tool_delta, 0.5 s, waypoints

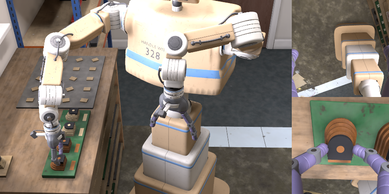R -377 1159 1125, 0 100 0, 5 0 100, 35, tips 0 -26 146, 0 26 146. L 60 899 984, 0 100 0, -89 0 46, 126, tips 0 75 146, 0 -74 147. Base. Camera 2022, -2 61 79, 100 3 0

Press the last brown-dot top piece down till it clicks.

R500501494500500500484t500503499i500495499 L500500500500500500500 B500500500
